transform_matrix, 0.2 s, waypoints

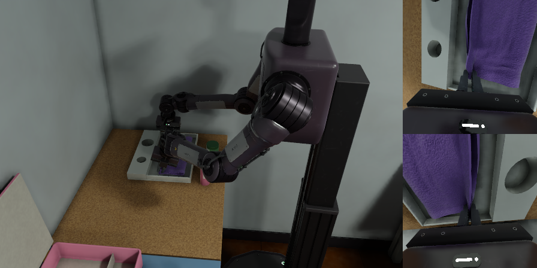R 541 -385 31, 4 -19 -98, 100 8 2, 5. L 518 -138 29, 32 -21 -92, -95 -11 -30, 8. Base. Camera 155 988 993, 14 -82 -55, -99 -17 1
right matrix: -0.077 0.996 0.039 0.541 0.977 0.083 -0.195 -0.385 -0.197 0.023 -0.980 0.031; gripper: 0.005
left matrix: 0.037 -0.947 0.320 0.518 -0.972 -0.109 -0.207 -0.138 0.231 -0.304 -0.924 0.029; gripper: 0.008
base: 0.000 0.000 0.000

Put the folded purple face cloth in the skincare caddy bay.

right matrix: -0.079 0.996 0.034 0.541 0.977 0.084 -0.195 -0.385 -0.197 0.017 -0.980 0.031; gripper: 0.024
left matrix: 0.038 -0.946 0.323 0.518 -0.972 -0.110 -0.207 -0.138 0.231 -0.306 -0.924 0.029; gripper: 0.024
